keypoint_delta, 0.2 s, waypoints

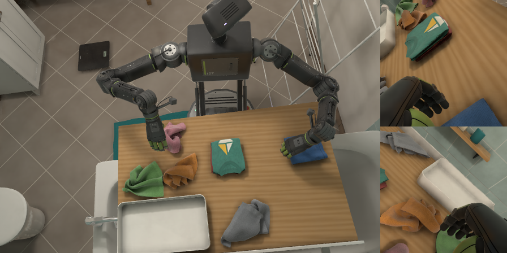R -254 1223 442, 0 100 -1, 19 -1 -98, 60, tips 15 9 124, 21 84 125, 4 84 125, -13 85 122, -28 87 109. L 323 1335 418, 14 99 2, 98 -14 16, 40, tips 15 -19 124, 21 -74 126, 4 -75 126, -12 -75 122, -28 -77 109. Base. Camera 2248, -10 92 38, 99 11 0

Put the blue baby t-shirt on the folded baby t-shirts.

R499500500501500505502500496t500500500i500500500m500500500r500500500l500500500 L491502500497500499506500500t500500500i500501500m500500500r500501499l500500500 B500500500
